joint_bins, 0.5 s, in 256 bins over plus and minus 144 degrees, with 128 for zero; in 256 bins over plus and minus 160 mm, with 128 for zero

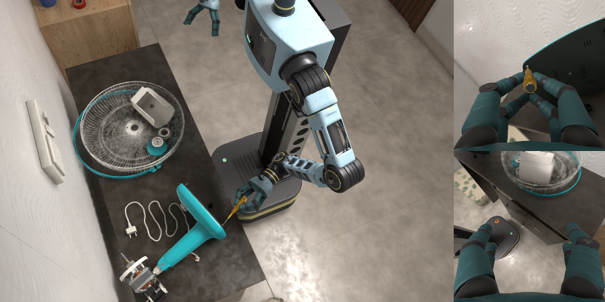R joints -54 -3 65 131 -94 93 -173, 157 -390 994, 49 41 -77, 63 -77 -1, 112, tips 19 -66 131, 19 66 131, -19 66 131, -19 -66 131. L joints -13 62 -68 108 -71 -88 -156, 307 364 909, 92 38 -14, 31 -88 -36, 7, tips 19 10 131, 19 -12 131, -19 -5 130, -19 5 130. Torso joints 835. Camera 596 772 2234, -22 -42 -88, -92 39 4

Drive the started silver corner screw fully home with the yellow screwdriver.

128 128 128 128 128 128 128 255 128 128 128 128 128 128 128 128 128 128 128 128 128 128 128 128 128 128 130 0 128 128 128 129 128 128 128 128 128 128 128 128 128
